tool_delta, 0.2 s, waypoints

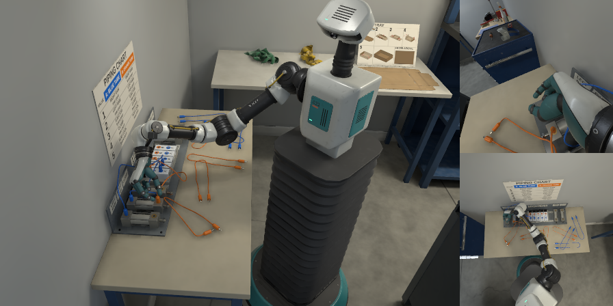R -242 860 862, 59 68 -43, -65 9 -75, 8, tips 15 30 124, 15 62 125, 7 43 74, -10 40 66, -22 39 59. Base. Camera 1864, 1 61 79, 100 -2 0

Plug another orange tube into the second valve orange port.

R513470507510476476506t500497500i500505500m500500500r500500500l500500500 B500500500
